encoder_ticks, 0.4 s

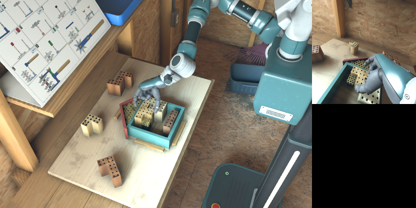R joints 107 13 -114 113 -133 56 -53, 487 166 120, 1 42 -91, 100 3 3, 45, tips 15 5 124, 15 87 126, 6 43 74, -10 40 66, -21 39 59. Torso joints 668. Base. Camera 116 899 1077, 27 -60 -75, -92 -40 -1
3263,2198,753,3337,538,2680,1450,45,15,5,124,15,87,126,6,43,74,-10,40,66,-21,39,59,668,0,0,2048

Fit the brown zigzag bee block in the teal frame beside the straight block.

3316,2208,781,3340,618,2679,1410,45,15,5,124,15,87,126,6,43,74,-10,40,66,-21,39,59,668,0,0,2048
